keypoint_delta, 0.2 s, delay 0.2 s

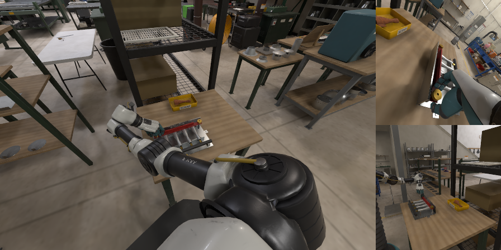R -186 610 492, 6 100 1, 98 -6 17, 36, tips 14 21 124, 24 72 125, 7 72 125, -10 41 61, -21 40 55. Base. Head -42 47. Camera 682, 0 73 68, 100 0 0

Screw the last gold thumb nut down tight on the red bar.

R498500495511501497497499514t501501500i500500500m500500500r500498503l500499504 B500500500
